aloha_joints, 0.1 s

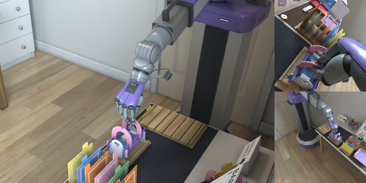R joints -4 72 106 2 -36 -2, 714 65 824, -2 1 -100, 100 9 -2, 0, tips 15 39 122, 23 55 121, 6 54 123, -8 30 75, -18 32 67. Torso joints 705. Camera 1427 553 1494, -70 -47 -54, -58 81 5
[-0.068, 1.262, 0.106, 0.031, -0.631, -0.036, 0.00, 0.015, 0.039, 0.122, 0.023, 0.055, 0.121, 0.006, 0.054, 0.123, -0.008, 0.030, 0.075, -0.018, 0.032, 0.067, 0.705]

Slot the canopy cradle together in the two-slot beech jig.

[-0.069, 1.261, 0.105, 0.030, -0.630, -0.035, 0.01, 0.016, 0.040, 0.122, 0.023, 0.054, 0.121, 0.007, 0.054, 0.123, -0.008, 0.030, 0.075, -0.018, 0.031, 0.067, 0.705]
